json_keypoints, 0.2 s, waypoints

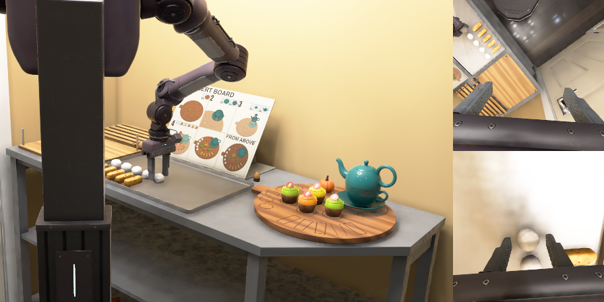R 421 -221 31, 0 0 -100, -67 74 0, 53. L 513 189 592, 0 0 -100, 0 100 0, 110. Base. Camera -1384 -116 665, 94 -17 -29, -16 -99 5
{"right": {"points": [421.2, -221.3, 151.0, 445.5, -248.4, 31.0, 396.7, -194.5, 30.9]}, "left": {"points": [512.7, 189.2, 711.6, 512.5, 254.3, 591.6, 512.5, 124.3, 591.5]}, "base": [0.0, 0.0, 0.000]}

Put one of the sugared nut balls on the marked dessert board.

{"right": {"points": [421.6, -221.2, 142.3, 438.9, -240.6, 22.4, 404.2, -202.2, 22.3]}, "left": {"points": [512.7, 189.5, 711.5, 512.7, 254.6, 591.5, 512.6, 124.6, 591.4]}, "base": [0.0, 0.2, 0.000]}
